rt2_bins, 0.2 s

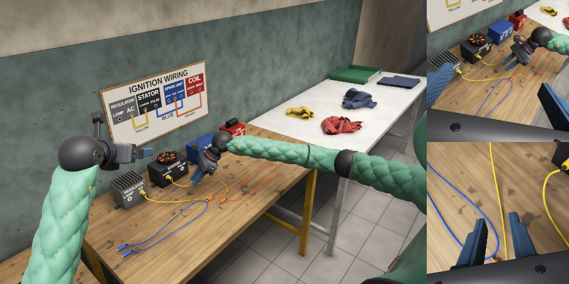R 923 -18 104, 23 59 -77, 94 -35 0, 29. L 758 269 436, 60 -66 -46, -75 -66 -3, 110. Camera 35 482 830, 72 -50 -47, -59 -80 -6

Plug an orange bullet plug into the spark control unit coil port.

0 119 107 121 130 128 157 189 128 128 128 128 128 128 0
